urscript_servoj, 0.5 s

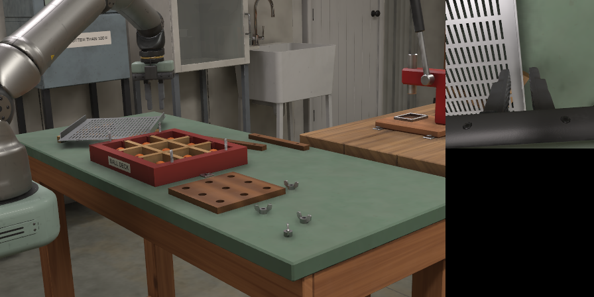R joints -20 54 25 59 -22 70 -7, 612 354 80, 0 0 -100, 76 -65 0, 22. Torso joints 506. Base. Camera -276 -1129 369, 58 78 -24, 79 -61 -5
servoj([-0.3460, 0.9482, 0.4388, 1.0344, -0.3781, 1.2295, -0.1162])
rq_move(204)
set_torso([0.506])
set_base([0.000, 0.000, 0.0000])

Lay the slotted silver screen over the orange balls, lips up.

servoj([-0.3456, 0.9577, 0.4351, 1.0431, -0.3797, 1.2127, -0.1149])
